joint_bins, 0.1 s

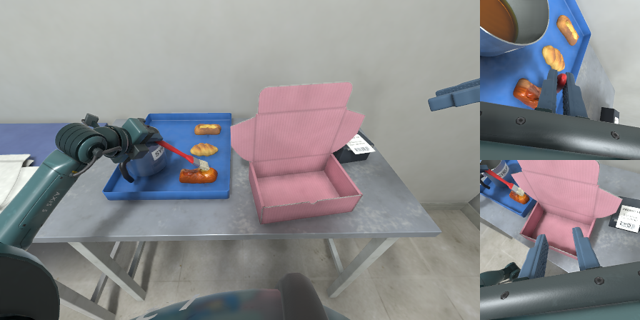R joints 57 43 -10 105 -93 99 -11, 494 -229 375, 44 63 -64, 82 -57 -1, 34. L joints 4 46 6 121 -140 63 67, 514 359 175, 83 -8 -55, 38 -65 66, 10. Torso joints 416. Base. Camera 110 19 530, 72 17 -68, 23 -97 0

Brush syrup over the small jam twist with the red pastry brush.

128 128 128 128 128 128 128 79 131 133 128 128 130 134 126 0 128 128 128 128
